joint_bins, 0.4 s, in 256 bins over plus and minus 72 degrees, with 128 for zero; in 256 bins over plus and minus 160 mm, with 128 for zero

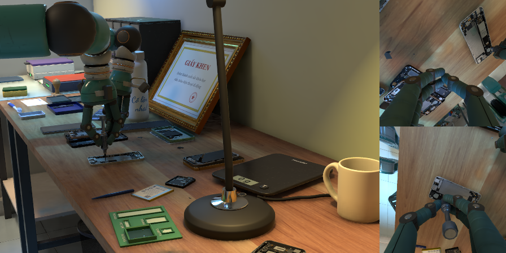R joints 110 50 -81 98 90 -82 53, 513 -82 60, 0 -1 -100, 95 31 0, 3, tips 0 -9 145, 12 9 146, -12 13 145. L joints 108 31 -73 51 -78 94 -95, 580 46 55, -29 -12 -95, -70 -65 29, 0, tips 0 6 145, 12 -4 146, -12 -3 146. Torso joints 381. Base. Camera 172 -1256 391, 43 87 -25, 90 -45 -2

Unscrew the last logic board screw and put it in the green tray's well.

128 128 128 128 128 128 128 0 128 128 128 128 128 128 128 128 128 128 128 128 128 128 128 128 0 128 128 128 128 128 128 128 128 128 128 128 128 128
